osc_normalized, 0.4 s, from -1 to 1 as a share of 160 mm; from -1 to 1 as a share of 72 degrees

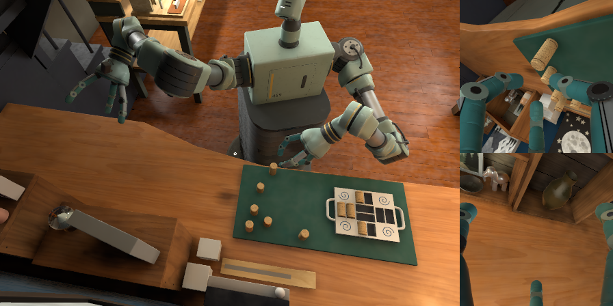R 202 -618 267, 69 -53 -49, -61 -79 -2, 142, tips 0 -82 147, 71 41 147, -71 41 147. L 387 -91 109, 2 -71 -70, 25 68 -69, 37, tips 0 26 147, 22 -13 147, -23 -13 147. Base. Camera 754 -289 849, -50 3 -87, 16 99 -5

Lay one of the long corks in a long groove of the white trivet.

[0.000, 0.000, 0.000, 0.000, 0.000, 0.000, -1.00, 0.000, 0.000, 0.000, 0.000, 0.000, 0.000, 0.000, 0.000, 0.000, -0.010, -0.013, -0.015, 0.002, 0.054, 0.016, 0.49, 0.000, 0.000, 0.000, 0.000, 0.000, 0.000, 0.000, 0.000, 0.000, 0.000, 0.000, 0.000]
